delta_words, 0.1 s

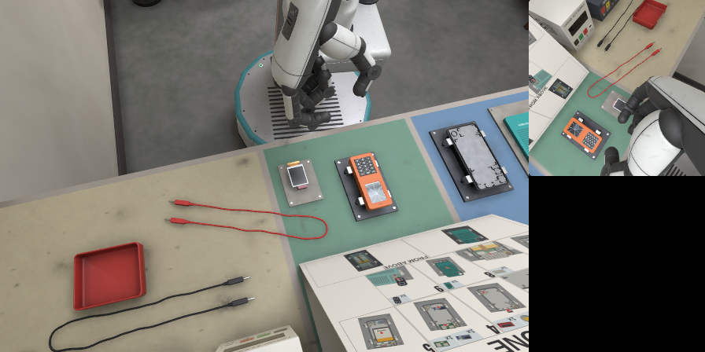R 138 418 281, 65 74 -17, -73 54 -42, 28, tips 22 32 159, 23 100 158, 9 62 104, -14 57 93, -30 55 84. Camera 605, 1 94 35, 100 -1 0

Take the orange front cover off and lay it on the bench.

R right 18 down 13 near 14 tipaway 2 cw 4 tipleft 7 open 1t501499497i500502500m500500501r500500501l500500501
